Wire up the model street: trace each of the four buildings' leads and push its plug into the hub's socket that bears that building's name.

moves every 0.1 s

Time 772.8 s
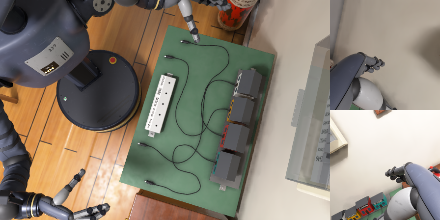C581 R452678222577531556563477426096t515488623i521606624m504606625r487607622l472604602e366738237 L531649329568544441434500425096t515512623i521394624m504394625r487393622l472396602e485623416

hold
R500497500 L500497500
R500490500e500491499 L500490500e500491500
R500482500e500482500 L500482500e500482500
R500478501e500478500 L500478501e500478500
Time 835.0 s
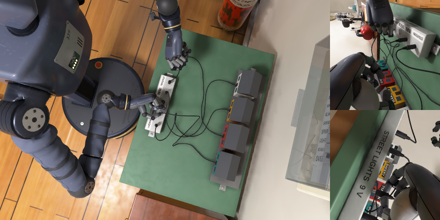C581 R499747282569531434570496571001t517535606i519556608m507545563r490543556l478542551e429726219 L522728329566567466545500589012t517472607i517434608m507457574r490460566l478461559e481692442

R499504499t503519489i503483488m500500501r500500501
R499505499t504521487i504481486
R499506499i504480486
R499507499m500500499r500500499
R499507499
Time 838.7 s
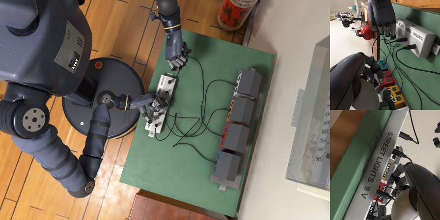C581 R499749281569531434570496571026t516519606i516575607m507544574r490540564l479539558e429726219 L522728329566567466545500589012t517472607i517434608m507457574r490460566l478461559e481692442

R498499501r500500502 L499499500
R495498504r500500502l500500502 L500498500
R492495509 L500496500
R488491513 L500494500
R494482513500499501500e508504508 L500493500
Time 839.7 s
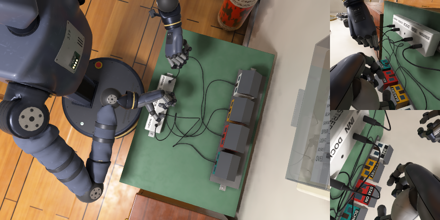C581 R508729280570540441565499576026t516519606i516575607m507544574r490540566l478539560e438720216 L522723329566567466545500589012t517472607i517434608m507457574r490460566l478461559e482690442

R523485456504493508500 L500493499
R516489450505491509500 L499493499
R505490449506490510500 L499493499
R493489450506490511500 L500493500
R483487457506489512500 L500493500
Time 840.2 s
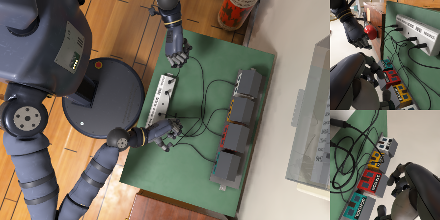C581 R512724255570557457551502586026t516519606i516575607m507544574r490540566l478539560e421691193 L522720329566567466545500589012t517472607i517434608m507457574r490460566l478461559e482689442

R476484468506489512500 L500494501
R473482477507490512500 L500494501
R473482484506490512500 L500495500
R474483487506491511500 L500495500
R476485490505492510500 L500496500
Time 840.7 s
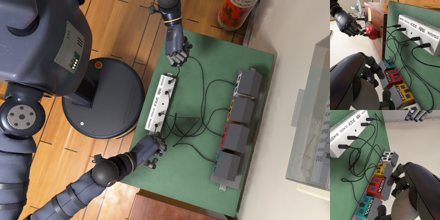C581 R497714245563574476534501594026t516519606i516575607m507544574r490540566l478539560e398669188 L522717329566567466545500589012t517472607i517434608m507457574r490460566l478461559e483688442

R479488492504493508500 L500496500
R487493496503495505500
hold
R500501500
hold
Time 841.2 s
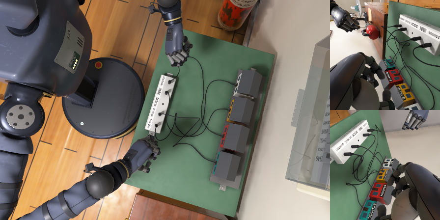C581 R493712243560578482529500596026t516519606i516575607m507544574r490540566l478539560e391665189 L522716329566567466545500589012t517472607i517434608m507457574r490460566l478461559e483688442

hold
hold
hold
hold
hold
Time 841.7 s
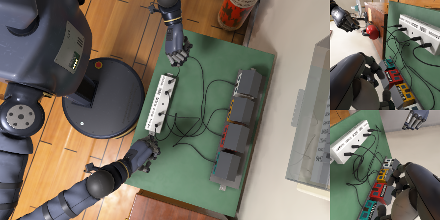C581 R493712243559578482529500596026t516519606i516575607m507544574r490540566l478539560e391665189 L522716329566567466545500589012t517472607i517434608m507457574r490460566l478461559e483688442

hold
hold
hold
hold
hold
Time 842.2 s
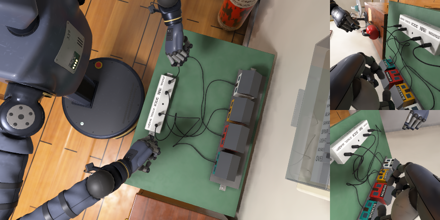C581 R493712243559578482529500596026t516519606i516575607m507544574r490540566l478539560e391665189 L522716329566567466545500589012t517472607i517434608m507457574r490460566l478461559e483688442

done
